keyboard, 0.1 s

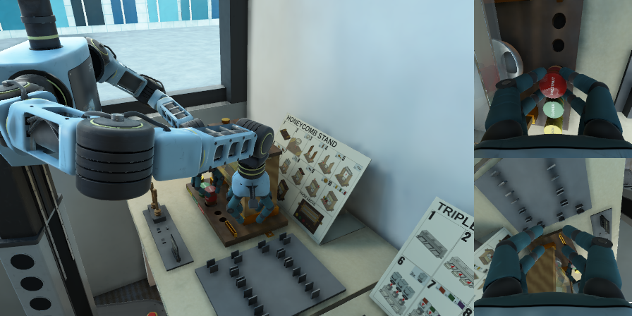R 29 496 635, 0 98 18, -100 0 -4, 27, tips 18 -22 131, 19 22 131, -19 22 131, -19 -22 132. L -93 639 941, 22 97 -9, -88 16 -46, 18, tips 19 17 129, 19 -17 130, -19 -18 130, -19 19 130. Base. Camera 717, 0 48 88, 100 0 0

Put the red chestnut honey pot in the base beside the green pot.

L> d1 f1 x15
